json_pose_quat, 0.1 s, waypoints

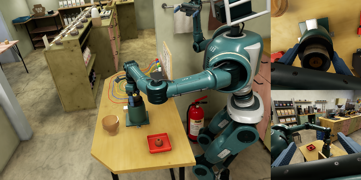R 306 -244 520, 19 98 -7, 96 -18 21, 110. L 517 182 143, 0 1 -100, -1 -100 -1, 82. Base. Camera 87 1086 798, 36 -78 -51, -93 -35 -12
{"right": {"position": [0.306, -0.244, 0.520], "rotation": [0.375, -0.513, -0.521, -0.569], "gripper": 0.110}, "left": {"position": [0.517, 0.182, 0.143], "rotation": [0.003, -1.000, 0.006, 0.000], "gripper": 0.082}, "base": [0.000, 0.000, 0.000]}

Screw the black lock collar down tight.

{"right": {"position": [0.306, -0.244, 0.521]}, "left": {"position": [0.516, 0.182, 0.143], "rotation": [0.002, -0.946, 0.325, 0.003], "gripper": 0.073}}
